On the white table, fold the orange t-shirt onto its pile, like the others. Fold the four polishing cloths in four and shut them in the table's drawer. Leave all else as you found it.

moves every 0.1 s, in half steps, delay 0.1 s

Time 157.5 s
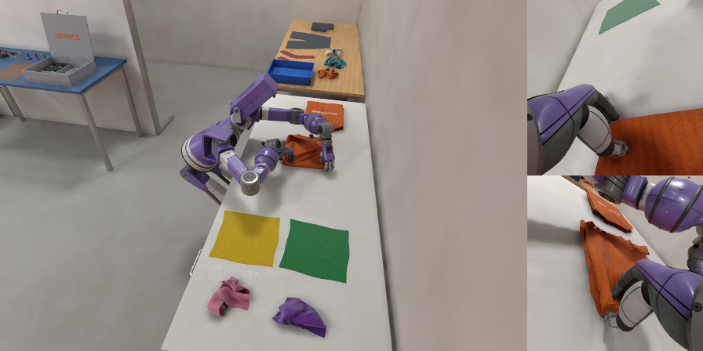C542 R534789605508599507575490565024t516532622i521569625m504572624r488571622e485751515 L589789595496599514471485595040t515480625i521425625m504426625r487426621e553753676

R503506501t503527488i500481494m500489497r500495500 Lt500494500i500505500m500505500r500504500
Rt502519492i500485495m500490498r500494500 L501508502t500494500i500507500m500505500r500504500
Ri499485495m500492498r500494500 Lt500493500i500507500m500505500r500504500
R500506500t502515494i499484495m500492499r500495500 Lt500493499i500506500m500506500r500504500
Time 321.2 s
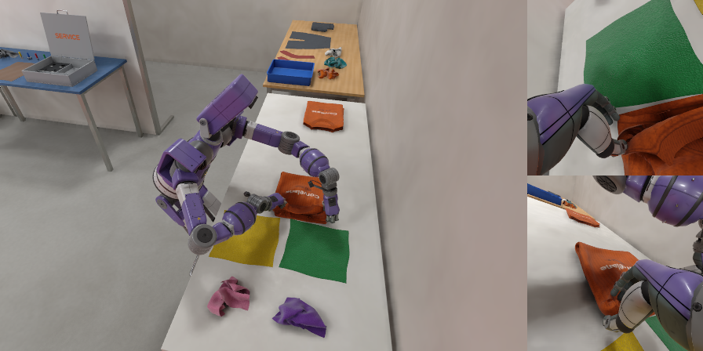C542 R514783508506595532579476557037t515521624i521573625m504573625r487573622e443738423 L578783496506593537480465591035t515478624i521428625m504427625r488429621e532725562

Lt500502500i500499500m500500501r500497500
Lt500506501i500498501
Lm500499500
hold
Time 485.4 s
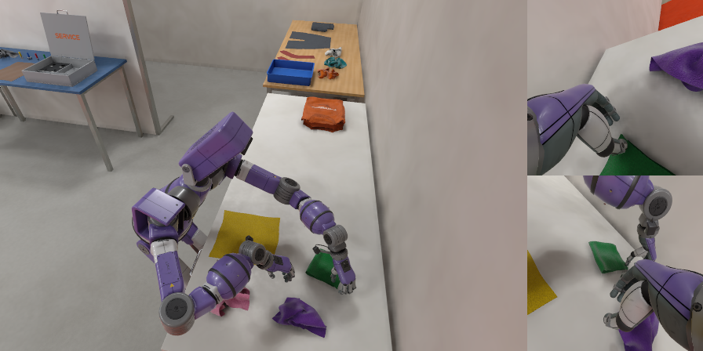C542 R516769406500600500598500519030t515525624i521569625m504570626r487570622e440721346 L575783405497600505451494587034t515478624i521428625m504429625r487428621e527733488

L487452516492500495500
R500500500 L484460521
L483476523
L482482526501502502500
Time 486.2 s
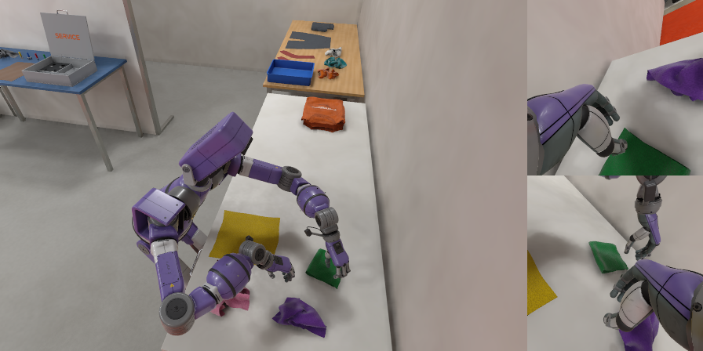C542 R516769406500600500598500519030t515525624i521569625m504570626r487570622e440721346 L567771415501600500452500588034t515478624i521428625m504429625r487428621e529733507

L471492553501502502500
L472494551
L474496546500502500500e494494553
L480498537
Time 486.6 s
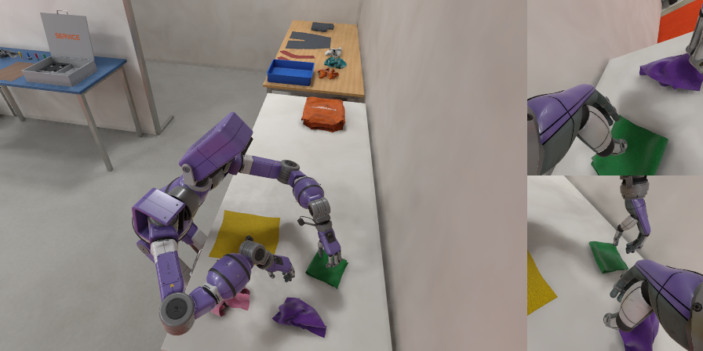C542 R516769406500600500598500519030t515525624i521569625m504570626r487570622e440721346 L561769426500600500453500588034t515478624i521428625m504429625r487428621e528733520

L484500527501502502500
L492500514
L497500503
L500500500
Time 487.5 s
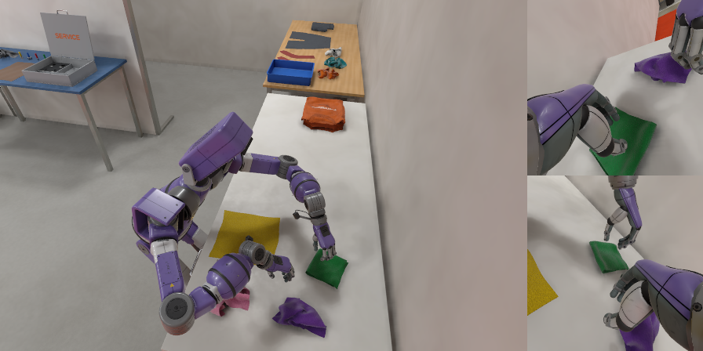C542 R514770407499600500598500520030t515525624i521569625m504570626r487570622e438721347 L557770432499600500454499589034t515478624i521428625m504429625r487428621e524732525

B459496506
B449495508
B442494509
B438494509
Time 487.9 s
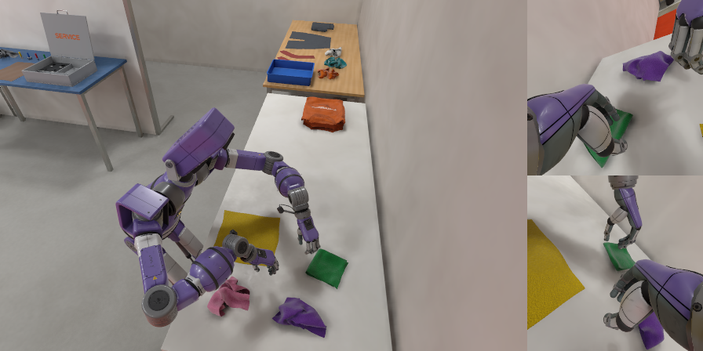C542 R495769416500600500598500522030t515525624i521569625m504570626r487570622e421721354 L537769442499600500452500588034t515478624i521428625m504429625r487428621e503732534

B435493510
B434493510
B436493510
B441494509
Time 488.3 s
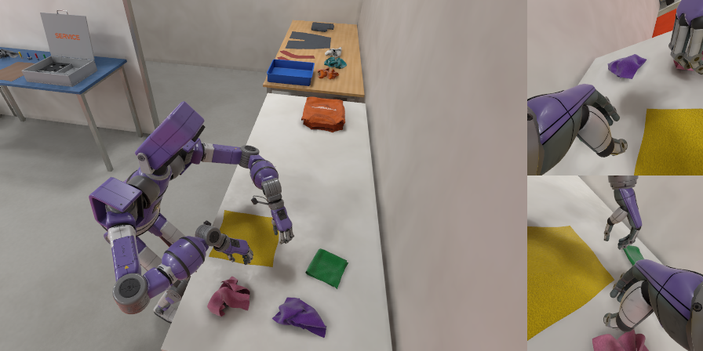C542 R469769427500600500597500525030t515525624i521569625m504570626r487570622e397721363 L511769454500600500450500586034t515478624i521428625m504429625r487428621e475732545

B449495508
B456496507
B467497505
B479498503
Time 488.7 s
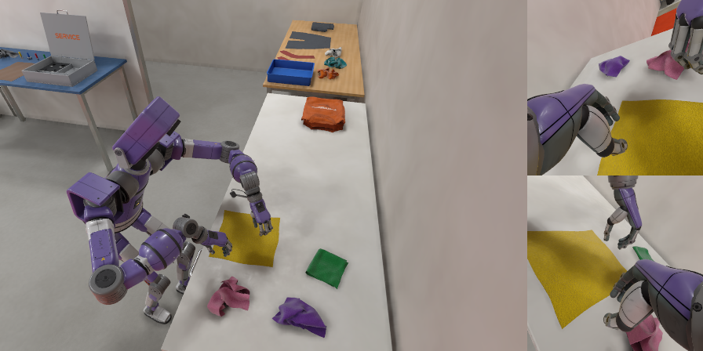C542 R452769434500600500596500527030t515525624i521569625m504570626r487570622e381721369 L493769462500600500448500585034t515478624i521428625m504429625r487428621e455732552

B491499501
hold
hold
hold
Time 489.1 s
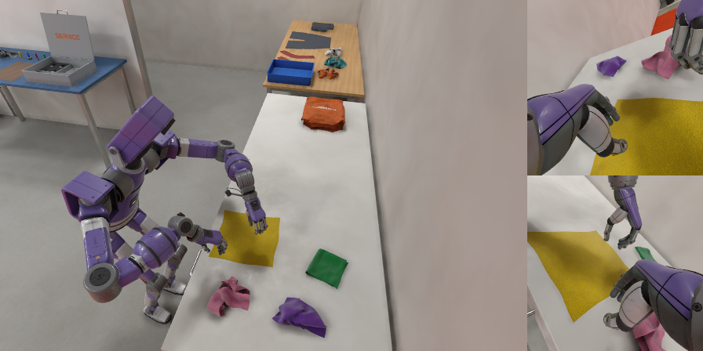C542 R450769435500600500596500527030t515525624i521569625m504570626r487570622e379721369 L491769463500600500448500585034t515478624i521428625m504429625r487428621e453732553

hold
hold
hold
R499504503500498500500t500499500i500501500m500501500r500501500 L505504492t500499500i500501500m500501500r500501500
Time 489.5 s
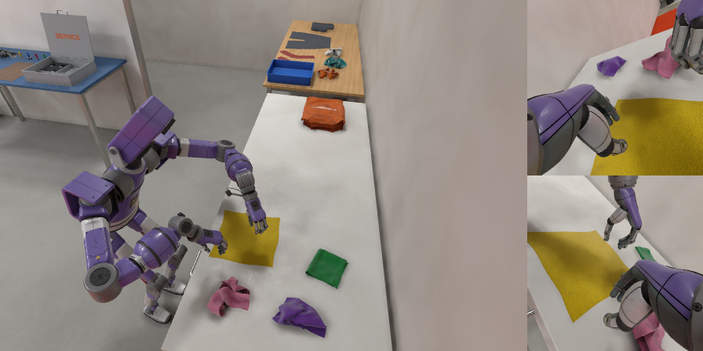C542 R450769435500600500596500527030t515525624i521569625m504570626r487570622e379721369 L491769463500600500448500585034t515478624i521428625m504429625r487428621e453732553

R496506506500494500500 L511506483t500496500i500502500
R495510508500490500500 L517510472500498500500t500499500i500501500
R493514511500488500500t500499500i500501500 L523514464
R492518514500486500500 L528518454
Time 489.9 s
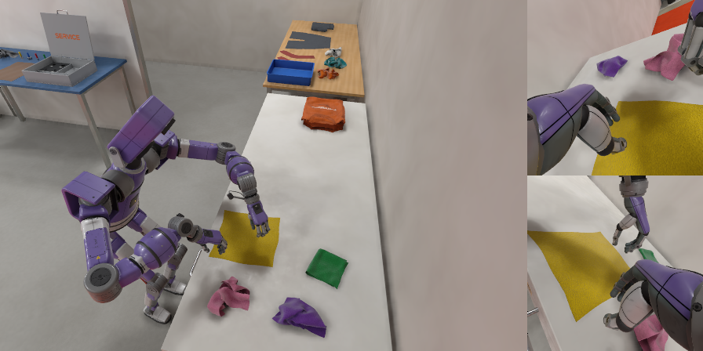C542 R449771437500600500594500533032t515524624i521570625m504571626r487571622e379722369 L494771458499600500447500585031t515476624i521430625m504430625r487429621e454733547

R490520514500484500500 L530520448499498498500
R488520515500484500500 L532520448
R489520517500484500500 L534520447500498500500
R489520517500484500500 L534520447500496500500
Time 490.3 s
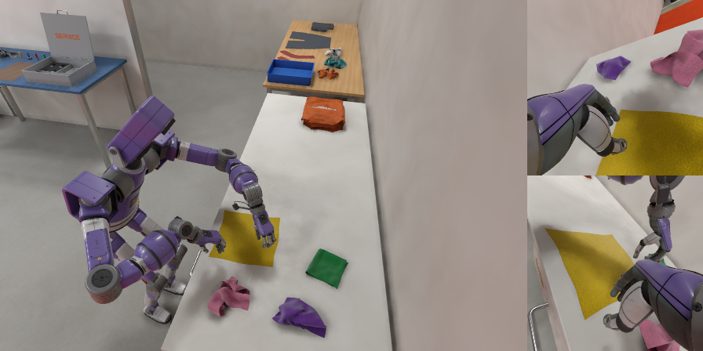C542 R447775440500600500590500544032t515523624i521570625m504571626r487571622e379724370 L501775447499600500446499584032t515476624i521429625m504430625r487429621e455734533

R489520517500484500500 L531520446
R490518514500484500500 L529518451
R492516514502486499500 L525516459499498498500
R493512511502490499500 L521512469
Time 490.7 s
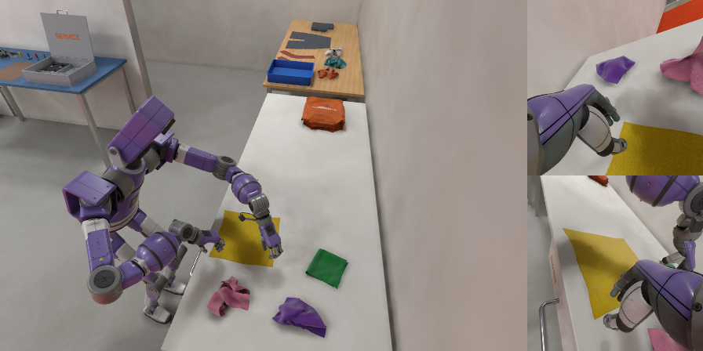C542 R445779443500600500584500554032t515523624i521570625m504571626r487571622e379726370 L507779436499600500444499583032t515476624i521429625m504430625r487429621e455734519

R496508508500494500500 L513508478
R497504503 L507504489
hold
hold
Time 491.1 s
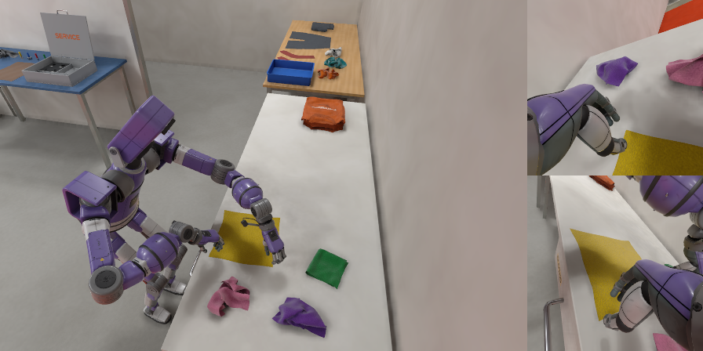C542 R444780444500600500583500556032t515523624i521570625m504571626r487571622e379726370 L509781433500600500444500583032t515476624i521429625m504430625r487429621e454733514

hold
R502504499 L500504500
R502508499 L500508500
R501514502502498499500 L500514500
R501518502 L498518501502500499500
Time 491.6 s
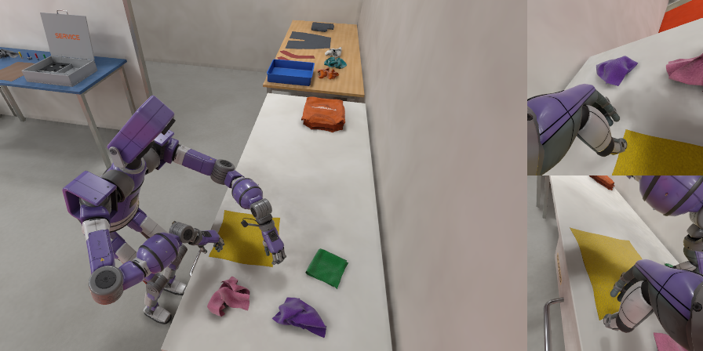C542 R444782444500600500583500556032t515523624i521570625m504571626r487571622e379727370 L509782433500600500444500583032t515476624i521429625m504430625r487429621e454734514

R501522502 L498520501
R503522501 L498520501
R503522501501500497500 L498522501
R501520502 L498522501
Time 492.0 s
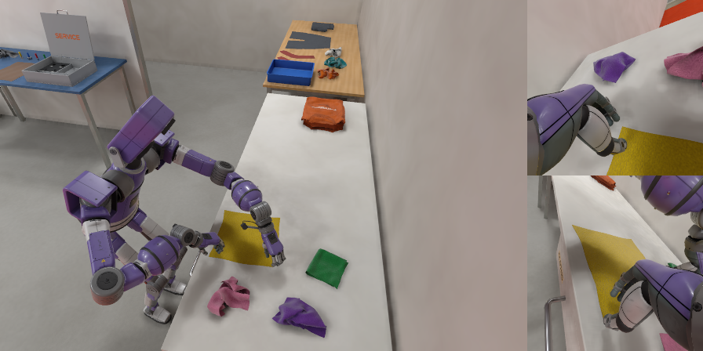C542 R445786445501600501582499557032t515523624i521570625m504571626r487571622e379730371 L509786433500600501444499583032t515476624i521429625m504430625r487429621e453736514

R500514500 L498516501501500502500
R502510499 L497508499
L499502498
hold
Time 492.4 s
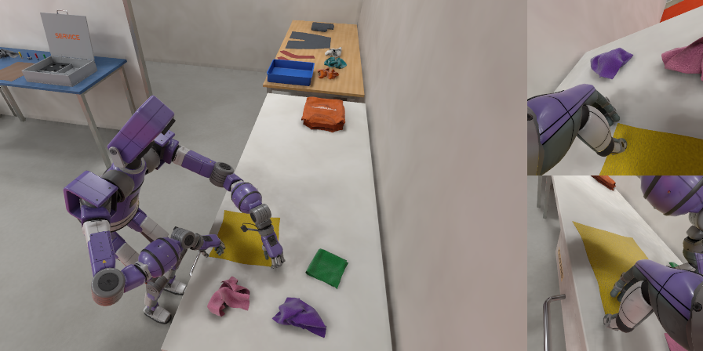C542 R445789445502600501582498557032t515523624i521570625m504571626r487571622e379731371 L508789434499600501444499583032t515476624i521429625m504430625r487429621e453737513

L500500500
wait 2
R500504500 L500502500
R500506500 L500506500
R500508500 L500508500
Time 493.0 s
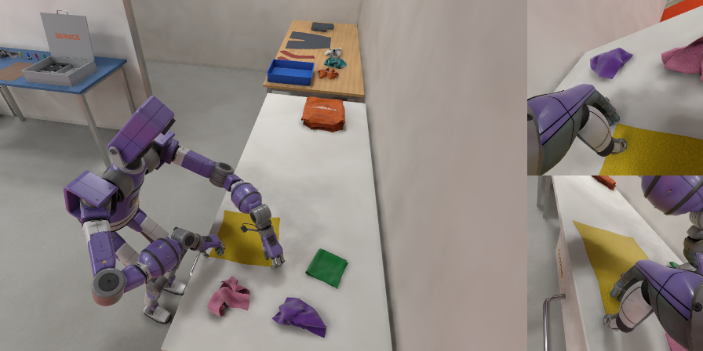C542 R445790445502600501582498557032t515523624i521570625m504571626r487571622e379731371 L508790434499600501444499583032t515476624i521429625m504430625r487429621e452737513

R500506500 L500508500
R500508500 L500508500
Rm501500500
L501510502
hold
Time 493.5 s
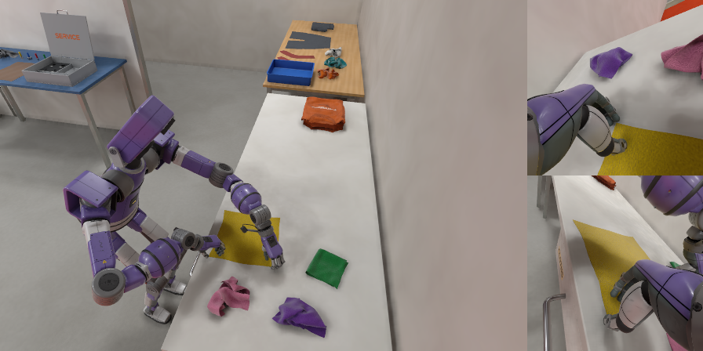C542 R445790445502600501582498557032t515523624i521570625m504570625r487571622e379732371 L509790433499600501444499583032t515477624i521430625m504430625r487429621e452737513

Rt500500501 Li501500500
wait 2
R500508500502500499500t500505500i500495500m500495500r500495500 Lt500495500i500504500m500505500r500504500
Rt500506500
Rm500495500r500495500 L498510501500500500500m500505500r500504500
R500508500t501507500i500495500m500496500r500495500 Lt500495500i500505500m500505500r500504500
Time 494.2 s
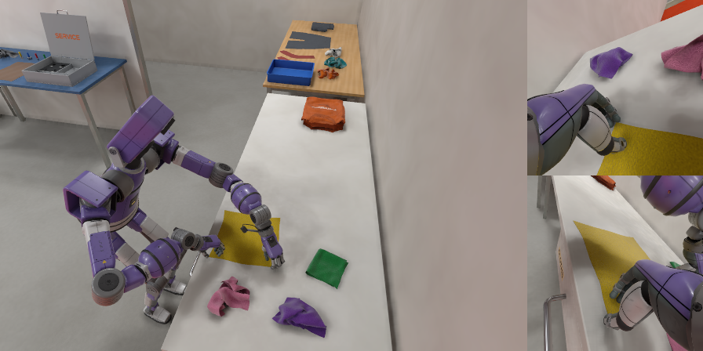C542 R445790445502600501582498557027t514524625i521566625m504566625r487566622e379732371 L508790433500600501444499583025t515474624i521433625m504434625r487433621e452737513

Rt501505499i500499500m500499500r500494500 L501510502i500504500m500503500r500504500
R502506499t501510498i500496499m500498499r500494500 Lt501495500i500504500
Rt502515497i500495499m500497499r500495500 Lt501495499m500501500r500506500
Ri500495499 Lt501490498i500504499m500503499
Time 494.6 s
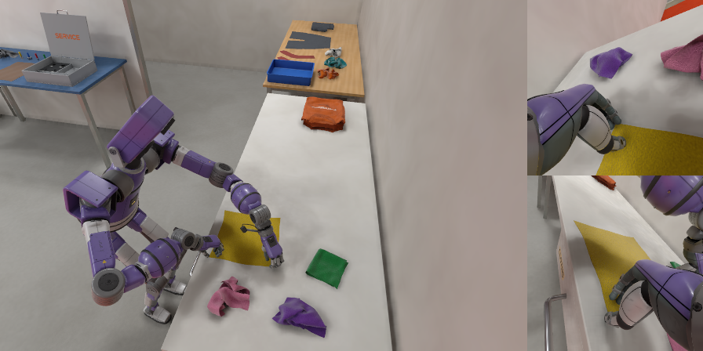C542 R445790445502600501582498557016t515532624i521562625m505563625r487560622e379732371 L508790434499600501444499583020t515472625i521437625m504437625r487438621e452737513

Lt501488497i500504499m500504499r500505500
Rt500504499i500497499m500498500r500498500 L500510500499500498500
Rt500501500 Li500503499
Rt499498500i500499500 Lm500501500r500501500
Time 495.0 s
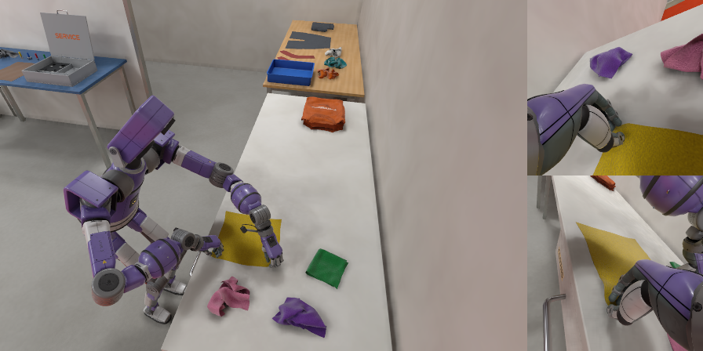C542 R445790445502600502582497557005t516540622i521558624m504561625r487557622e379732371 L508790433500600500444500583008t516464623i521441624m504441624r487442621e452738514

Rt499496501r500499500 Lt499498500i500501500r500501500
Rt499496501i500501501r500499500 Lt499500500i500499500
Rt500496501i500501501 Lt499501501i500498501r500501500
R499504498t501507498i500496499m500496499 Lt500492497i499504499m500502499r500501500
R499506498500500500500t502519493i499489496m500493498 L501508502497500499500t501480492i499511496m500506498
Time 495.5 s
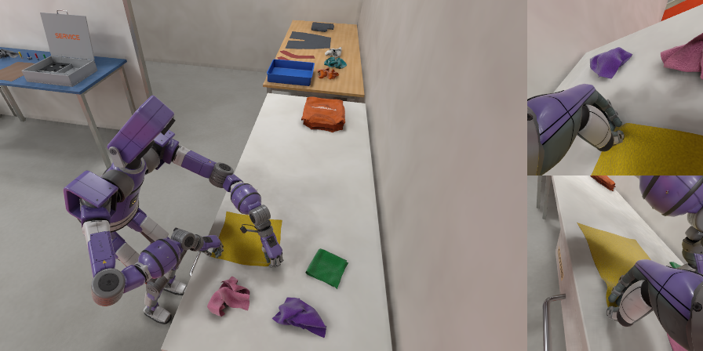C542 R445790445502600502582497557009t515536623i521558625m504561625r487556622e378732371 L508790433500600500444500583007t516463623i521441624m504442624r487444621e452738514

R500508500t504530485i499483492m500489496 L501510502t503471485i499517493m500509496r500501500
R498506501502500499500r500499500 L501508504497500499500t503476488
R497506499t504520489i499486494m500492497r500498500 Lt503476488i499515494m500505498r500502500
R499508498 L501508502499500498500t503484492
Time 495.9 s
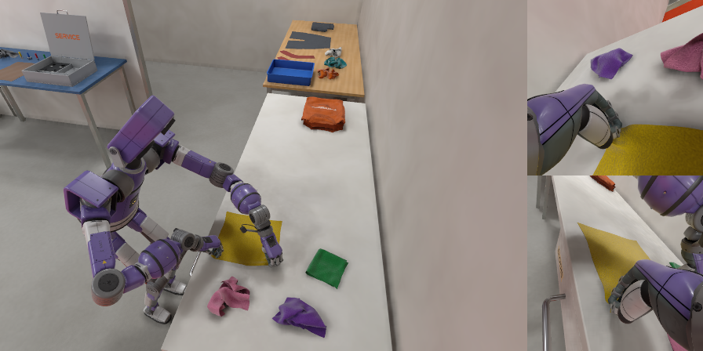C542 R445790445503600502582496557000t515548619i521554623m504555623r487555622e378732371 L508791433501600498444502583000t515450618i521446623m504448622r487445621e452739515

Rt504519490i499485494r500498500 Lt504483491i499515494m501505499r500503500
Rt505520490i500484494m501494498r500498500 Li499516493
Rt505521489i500484493m501494498 L503510501t504482491m501506498
Ri499484493m501493498r500498500 Li499517493r500502500
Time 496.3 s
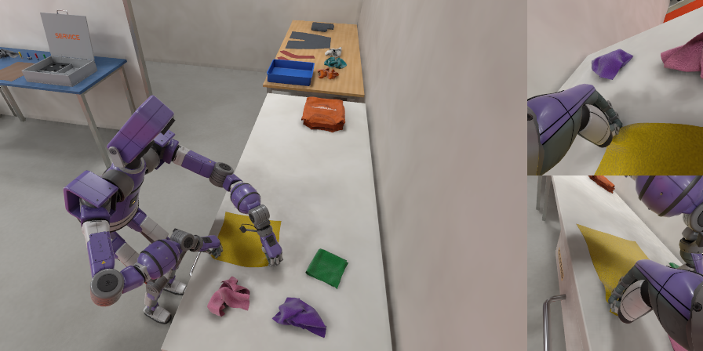C542 R445790445504600503582495557000t515548620i522553624m504553623r487553622e378732371 L508790433502600497444503583000t515450618i519445624m505449623r487447621e452739516

Rt504522488i497484493m500493497 L501512504t505481490
Lm500506497
Rm500493497r500499500 Lt504481489i500519491m500507497r500501500
Rt504523487i497484493m501492497r500499500
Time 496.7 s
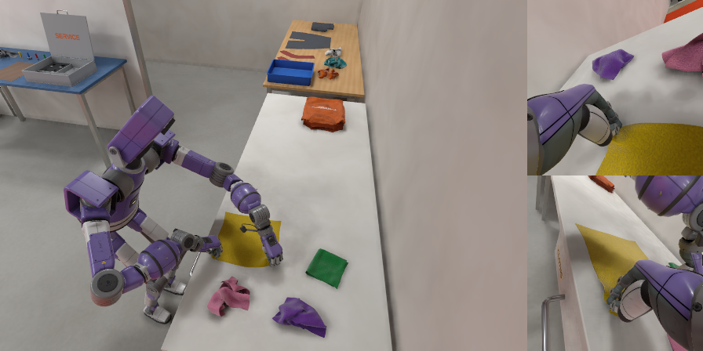C542 R445790445504600503582495557000t515548620i523552624m504553623r487551622e378732371 L509790434502600497444504583000t515449619i521445625m504449623r487449621e452739516

R502500499500500500500 L502500499500500500500t500508506i500502501m500501503r500504500
Rr500499500 L502500499m500501502
R502502499t504524487i497483492r500499500 Lt500507505i498502501m500502502
Lt500501502i499506499m500504500
